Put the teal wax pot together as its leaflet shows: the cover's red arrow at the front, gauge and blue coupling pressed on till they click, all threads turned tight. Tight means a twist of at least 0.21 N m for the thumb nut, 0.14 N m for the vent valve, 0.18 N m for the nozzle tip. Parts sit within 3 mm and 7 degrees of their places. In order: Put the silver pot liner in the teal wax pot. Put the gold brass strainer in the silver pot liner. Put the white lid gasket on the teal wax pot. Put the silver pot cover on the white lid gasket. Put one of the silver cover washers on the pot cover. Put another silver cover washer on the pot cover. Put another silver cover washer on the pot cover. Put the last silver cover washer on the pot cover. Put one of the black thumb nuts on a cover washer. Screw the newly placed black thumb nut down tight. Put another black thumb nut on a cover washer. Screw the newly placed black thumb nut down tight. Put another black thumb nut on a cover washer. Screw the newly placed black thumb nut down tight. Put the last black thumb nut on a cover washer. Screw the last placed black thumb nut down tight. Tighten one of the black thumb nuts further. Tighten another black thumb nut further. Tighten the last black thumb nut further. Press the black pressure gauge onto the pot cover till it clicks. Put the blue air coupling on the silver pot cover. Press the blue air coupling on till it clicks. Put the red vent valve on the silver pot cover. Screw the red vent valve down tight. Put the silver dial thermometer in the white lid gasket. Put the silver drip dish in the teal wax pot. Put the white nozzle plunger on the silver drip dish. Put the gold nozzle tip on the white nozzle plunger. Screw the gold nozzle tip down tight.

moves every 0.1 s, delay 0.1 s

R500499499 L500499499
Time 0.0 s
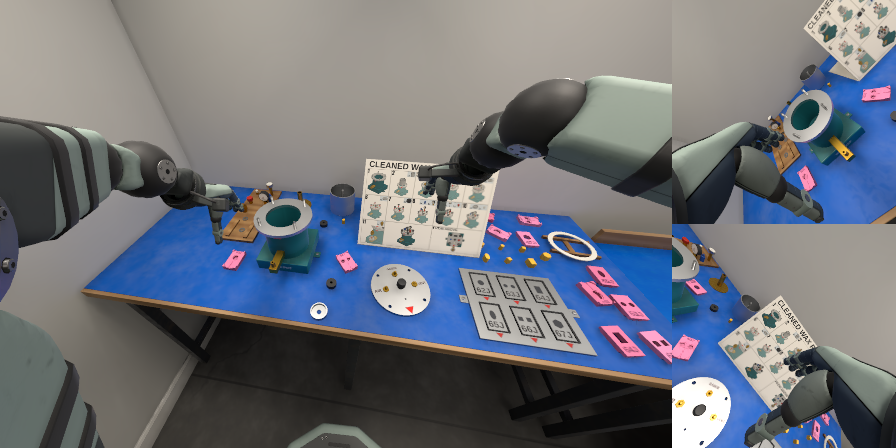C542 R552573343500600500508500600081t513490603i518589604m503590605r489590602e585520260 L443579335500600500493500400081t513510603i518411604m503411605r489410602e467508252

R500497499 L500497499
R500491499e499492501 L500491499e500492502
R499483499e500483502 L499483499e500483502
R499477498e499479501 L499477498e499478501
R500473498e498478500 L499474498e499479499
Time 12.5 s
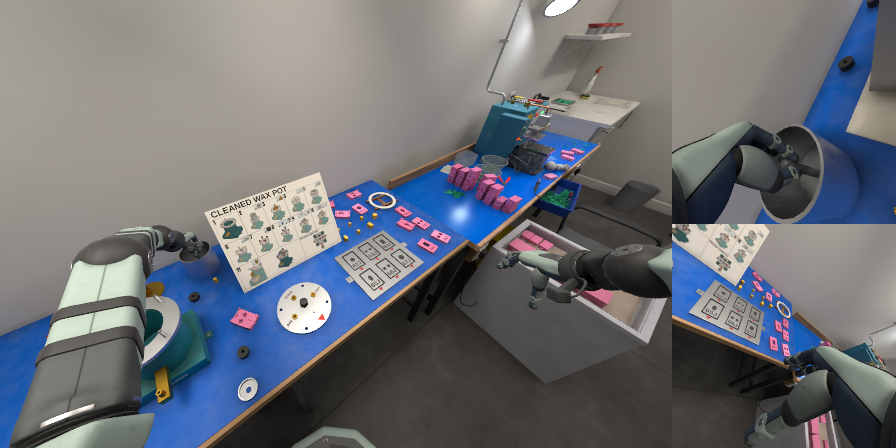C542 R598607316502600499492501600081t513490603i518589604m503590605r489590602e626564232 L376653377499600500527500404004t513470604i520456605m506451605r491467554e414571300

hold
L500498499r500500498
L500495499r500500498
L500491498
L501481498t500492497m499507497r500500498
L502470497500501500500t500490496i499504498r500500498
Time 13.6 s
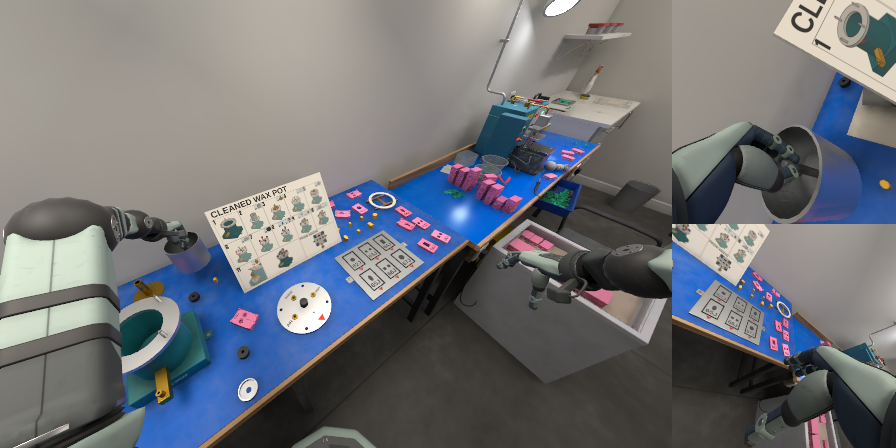C542 R598607316502600499492501600081t513490603i518589604m503590605r489590602e626564232 L377631366499600500523500403002t514469604i520458605m505452606r491466548e416549296

L505462461499505500500
L504461461499506500500e510465478
L504461462499506500500
L505462462500505500500
L505464461500505500500
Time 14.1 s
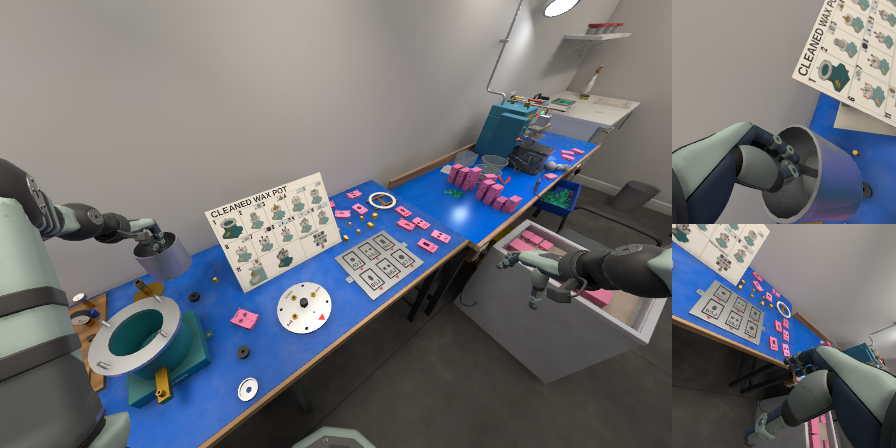C542 R599607316502600499492501600081t513490603i518589604m503590605r489590602e626564232 L379611346499600500513500401002t514469604i520458605m505452606r491465547e422527283

L505469458499506500500
L505475455499506500500
L505485452499507500500
L505494449499507499500i499502499r500499500e508491488
L505501448499507499500e509497501
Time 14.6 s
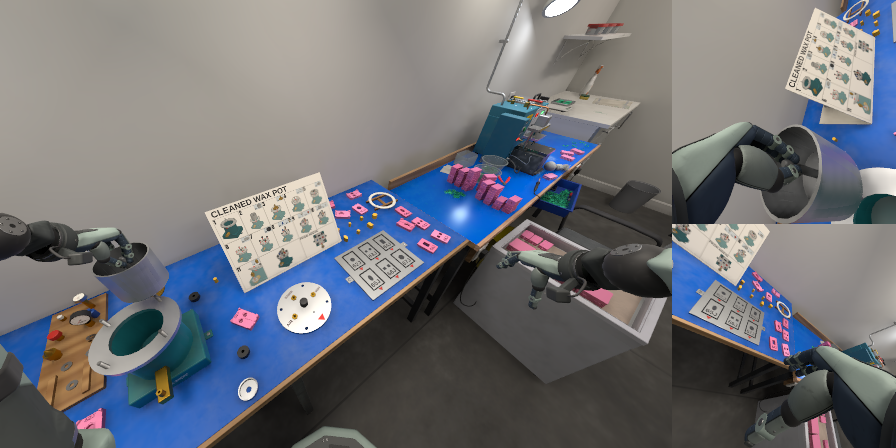C542 R598607316502600499492501600081t513490603i518589604m503590605r489590602e626564232 L382598322499600501503501400002t514469604i520458605m505452606r491465547e426514267

L505506451499507500500e504501505
L504513461499505500500e497505507
L503519471499504500500e491507507
L501518484e489507505
L500513493
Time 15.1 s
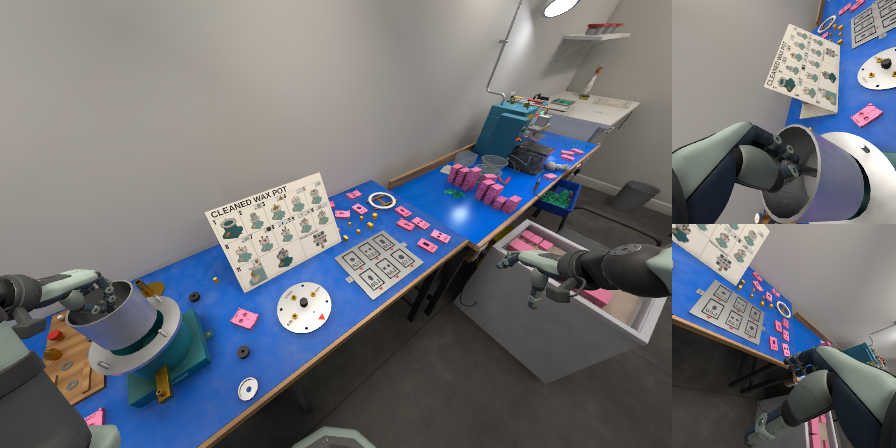C542 R598607316502600499492501600081t513490603i518589604m503590605r489590602e626564233 L385605301500600501493501400002t514469604i520457605m505452606r491464547e427514268

L500507497
hold
hold
Lt499489496m500510494
hold
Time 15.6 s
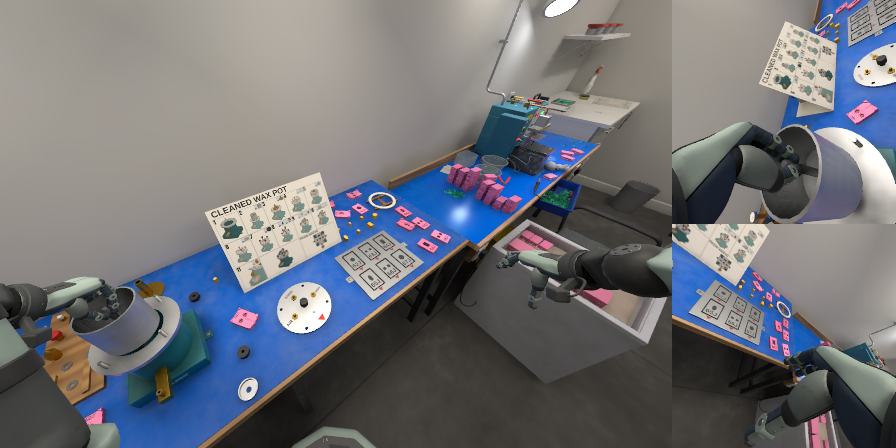C542 R599607316502600499492501600081t513490603i518589604m503590605r489590602e626564232 L385608300500600500493500400002t514469604i520457605m505452606r491464547e424516269

L500500499502500501500
L501501499504500501500m498509495
L502501498506500502500
L502500498506500502500
L501499498
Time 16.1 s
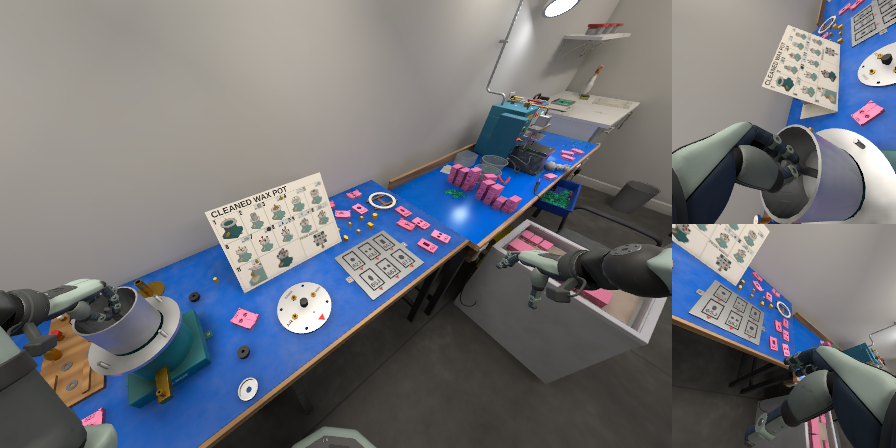C542 R599607316502600499492501600081t513490603i518589604m503590605r489590602e626564232 L385609301497600507493507400002t514469604i520457605m504452605r491464547e423516268

hold
hold
L500499499500500499500
L500500499
L499501499500500498500
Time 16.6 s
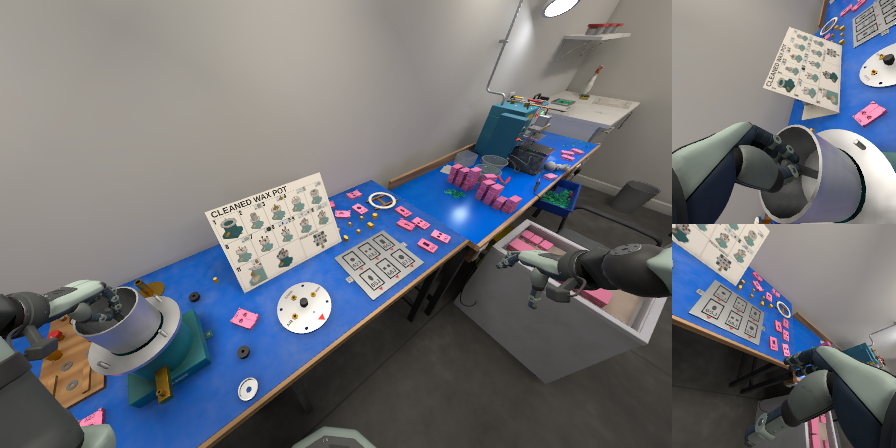C542 R599607316502600499492501600081t513490603i518589604m503590605r489590602e626564232 L385609301498600508493508401002t514469604i520457605m504452605r491464547e422516268

L499502499499500498500
L500503499
L500503499
L501503499
L500502498
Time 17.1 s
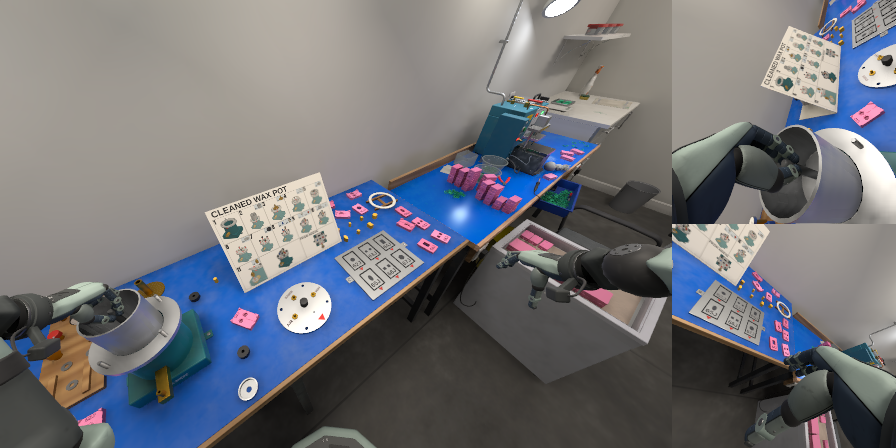C542 R599607316502600499492501600081t513490603i518589604m503590605r489590602e626564232 L385611301500600507493507400002t514469604i520457605m504452605r491464547e420517268

L500500498t498489496m501510495
hold
hold
L500503499i499502500m499509496
L500509499
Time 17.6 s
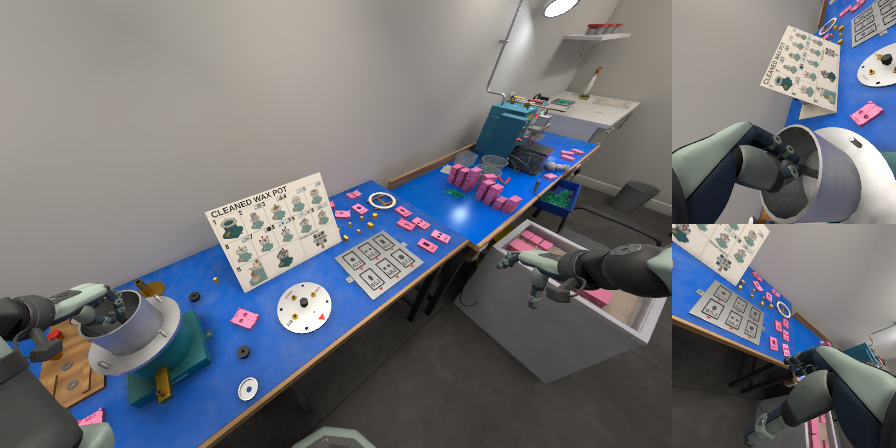C542 R599607316502600499492501600081t513490603i518589604m503590605r489590602e626564232 L385612301499600507493507400002t513470604i520458605m507452606r491464547e420517269

L500514498
L500517498
L501519499t500489496m499511494
L501519499
L501519499
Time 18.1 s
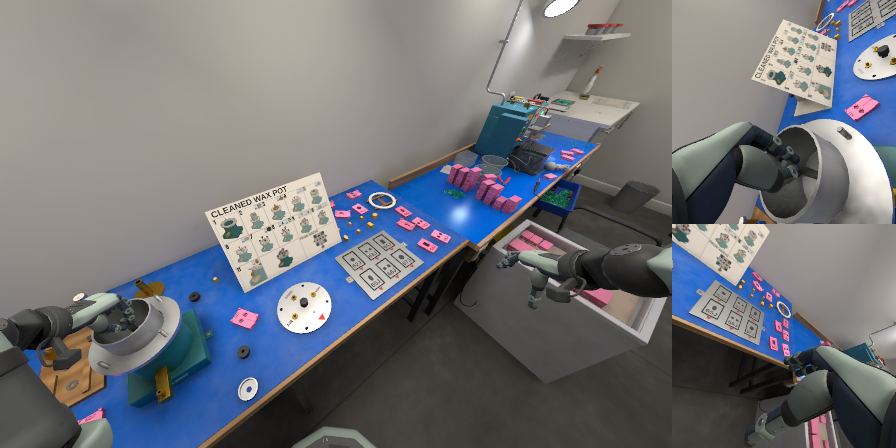C542 R599607316502600499492501600081t513490603i518589604m503590605r489590602e626564232 L385622301500600507493507400002t513470604i520457605m506452606r491464547e414522271

L501519498
L501519498m499510495
L500518498501500501500
L501515499
L501511499
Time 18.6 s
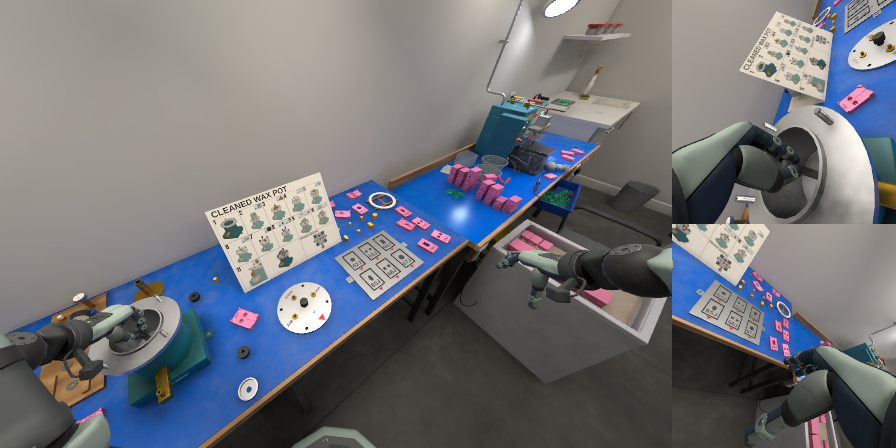C542 R599607316502600499492501600081t513490603i518589604m503590605r489590602e626564232 L386633300499600508493507401002t513470604i520457605m506452606r491464547e407529273

L500505499
L500501499
L501500499
hold
hold
L500501499t500491497i500501499m499508496
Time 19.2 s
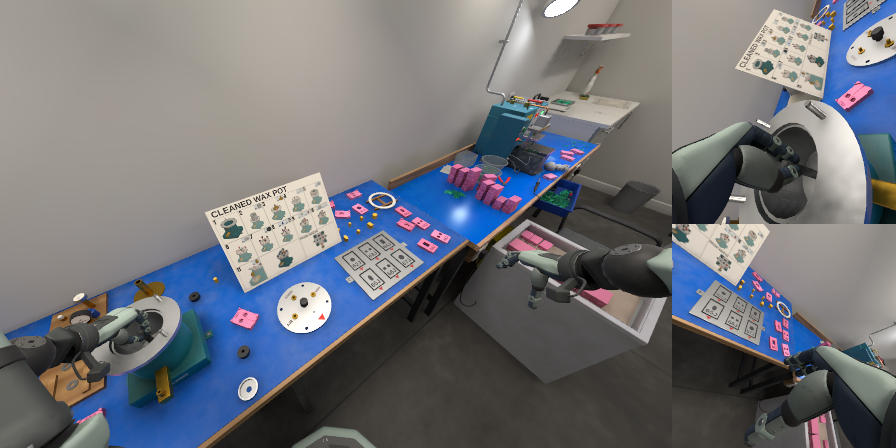C542 R599607316502600499492501600081t513490603i518589604m503590605r489590602e626564233 L385636301499600508493508401002t513470604i520458605m506452606r491464547e404532274

Lt500497499i500501500m500503499
Lt500501500i500499500m500499500
L500500499
Lt500501500i500498500m500499500
Lt500501500i500498500m500499500
Lt500503500i500496500m500497500
Lt500507500i500490500m500493499r500501502
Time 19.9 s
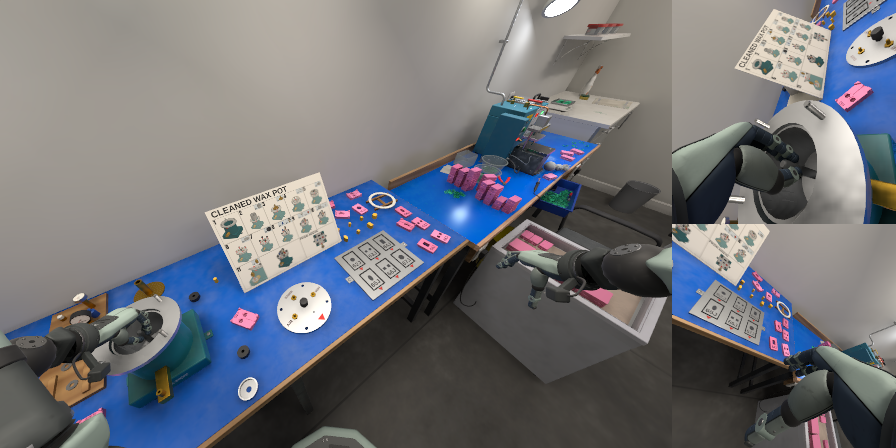C542 R599607316502600499492501600081t513490603i518589604m503590605r489590602e626564233 L385636301499600508493508401007t513472604i520456605m505449606r491464547e404532274

Lt500510500i500485500m500491499r500502505
Lr500502506
Lt500505500r500501505
Lt500501500r500500504
hold
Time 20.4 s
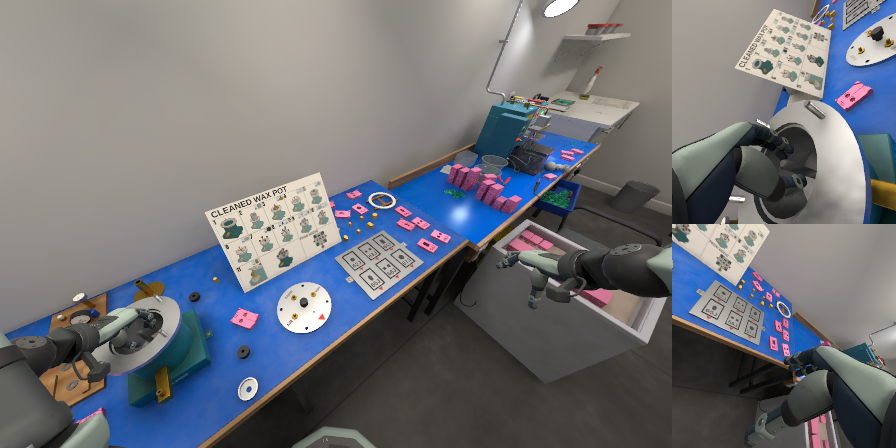C542 R599607316502600499492501600081t513490603i518589604m503590605r489590602e626564233 L385636301499600508493508401028t513482604i520441605m505440605r491466553e404532274

hold
L500495499t500502500i500498500m500498500
L500490499t500505500i500495500m500495500
L500484499t500507500i500493500m500494500
L500479499i500495500m500495500
L497477502499499500500
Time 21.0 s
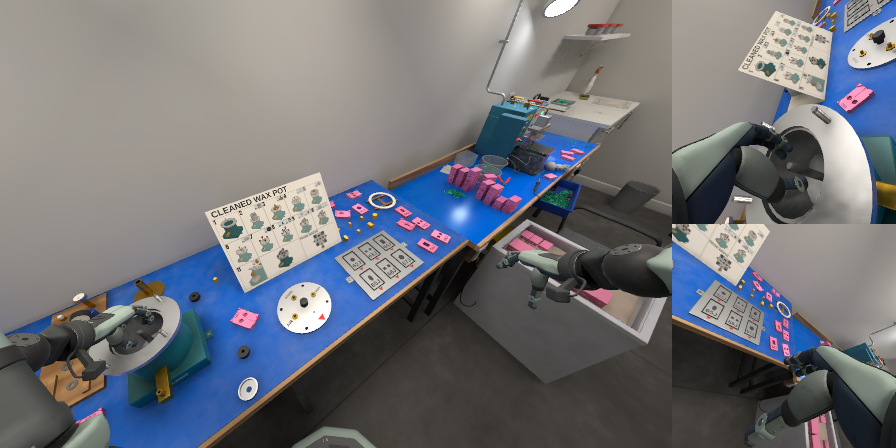C542 R599607316502600499492501600081t513490603i518589604m503590605r489590602e626564233 L385632301499600508493508401036t513485604i520436605m506436605r491466555e406529273

L492480507499496500500
L484487516500491500500
L476494525499487500500
L471499530499485500500
L468501533499483500500
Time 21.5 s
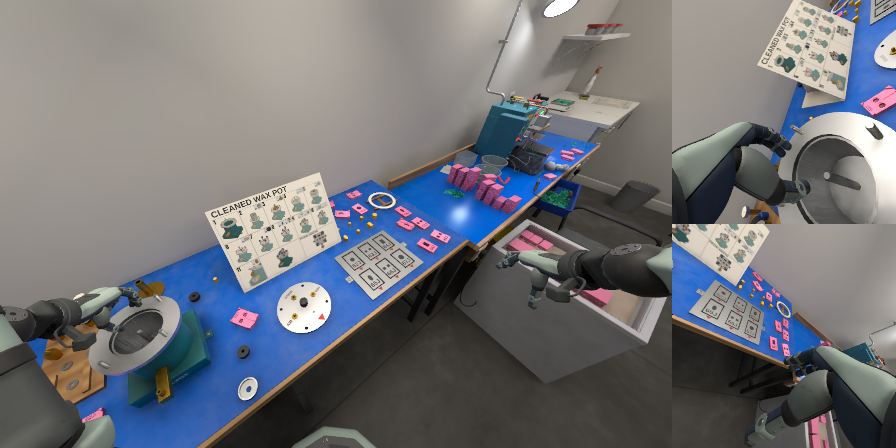C542 R598607317502600499492501600081t513490603i518589604m503590605r489590602e626564233 L379624308498600506506506400042t513488604i520434605m506433605r491466555e413525275

L468506533499482499500
L469510533500482500500
L470516531500483500500
L470522531499484500500
L471526529499484500500
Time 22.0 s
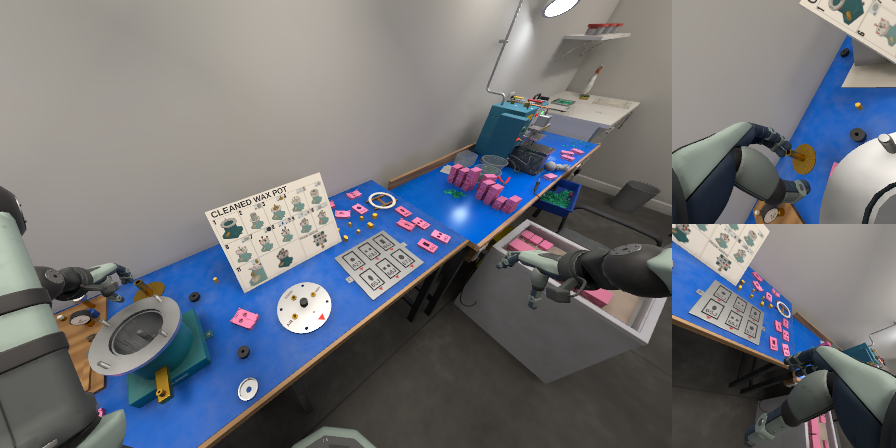C542 R598607316502600499492501600081t513490603i518589604m503590605r489590602e626564232 L361628326498600503537503407042t513488604i520434605m506433605r491466555e413533284

L471527528500484500500
L471528527500484500500
L472528527500485499500
L474527524500486499500
L478525519500488500500
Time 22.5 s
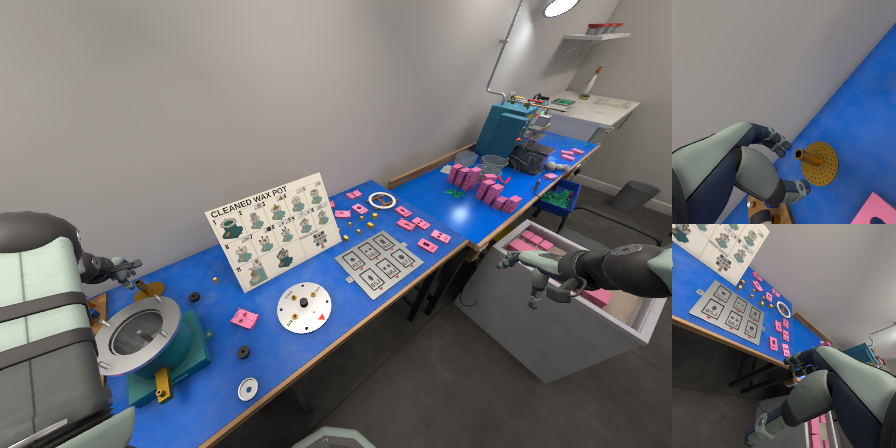C542 R599607316502600499492501600081t513490603i518589604m503590605r489590602e626564232 L346643343499600500562501422042t513488604i520434605m506433605r491466555e406553291

L485519512500492500500
L492513505500496500500
hold
L500501499
L501499499
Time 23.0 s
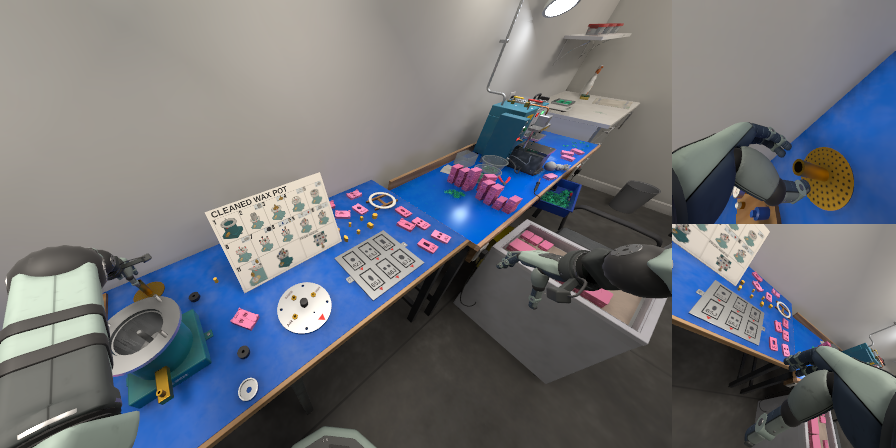C542 R599607316502600499492501600081t513490603i518589604m503590605r489590602e627564232 L339653349500600499572500430042t513488604i520434605m506433605r491466555e402568292

hold
hold
L500502499
L500506499
L500510499
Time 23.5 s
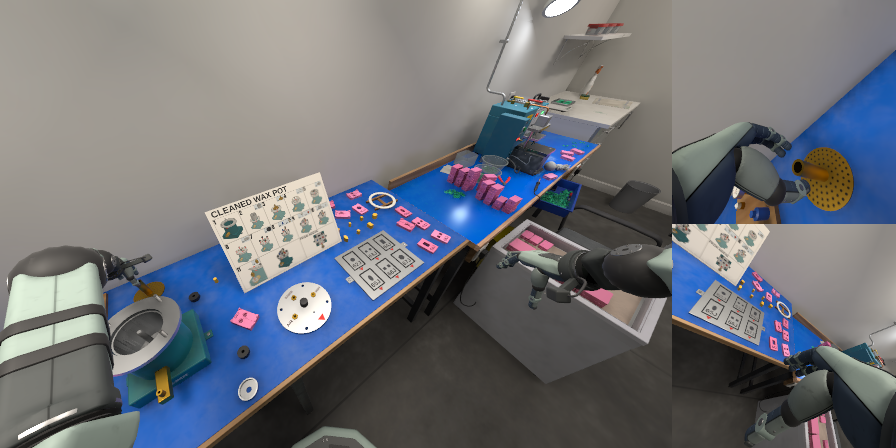C542 R599607316502600499492501600081t513490603i518589604m503590605r489590602e626564232 L339653350500600500571500430042t513488604i520434605m506433605r491466555e402569293

L500512499
L500510499
L500506499
hold
hold
